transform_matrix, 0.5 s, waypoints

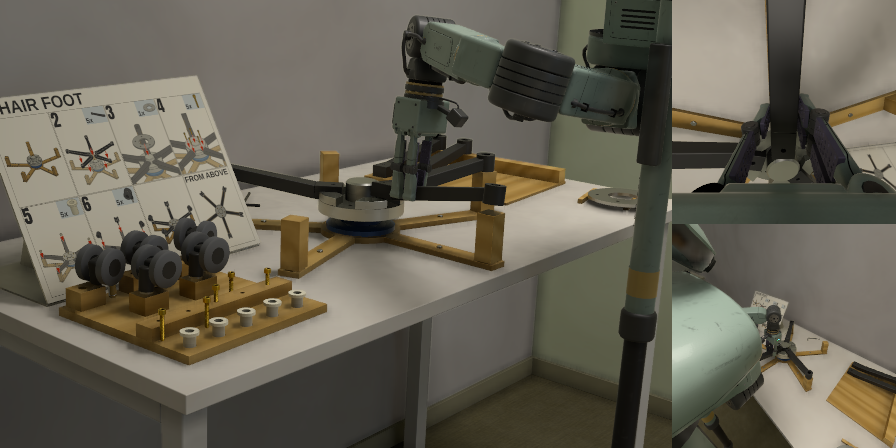R 496 194 99, 0 13 -99, 0 99 13, 32. Base. Camera -555 1611 513, 63 -73 -26, -75 -66 3
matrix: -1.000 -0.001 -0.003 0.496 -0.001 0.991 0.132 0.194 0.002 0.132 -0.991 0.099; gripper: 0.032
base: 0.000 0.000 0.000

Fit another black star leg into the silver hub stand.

matrix: -1.000 -0.002 -0.001 0.496 -0.002 0.999 0.042 0.196 0.001 0.042 -0.999 0.093; gripper: 0.000
